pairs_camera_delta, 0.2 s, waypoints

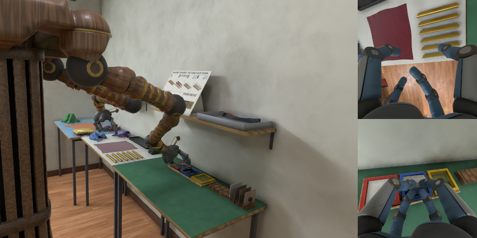R 48 291 1551, 76 56 32, -12 61 -78, 17, tips 0 -19 179, 19 0 179, 0 18 178, -18 0 179. L -539 92 1802, 7 87 48, 94 11 -33, 123, tips 0 83 179, 70 0 179, 0 -60 179, 13 0 156. Base. Camera 627, 5 -98 -17

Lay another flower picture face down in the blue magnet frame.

R: position x=-3 y=+4 z=-1 rotation rx=-0.1 ry=+0.0 rz=+0.0 thumb thumb_x=+0 thumb_y=+1 thumb_z=+0 index index_x=+0 index_y=+0 index_z=+0 middle middle_x=+0 middle_y=+0 middle_z=+0 ring ring_x=+1 ring_y=+0 ring_z=-1 | L: position x=+0 y=+0 z=+0 grip=+1 thumb thumb_x=+0 thumb_y=+0 thumb_z=+0 index index_x=+0 index_y=+0 index_z=+0 middle middle_x=+0 middle_y=+0 middle_z=+0 ring ring_x=+0 ring_y=+0 ring_z=+0 | base forward=+0 left=+0 turn_left=+0.0
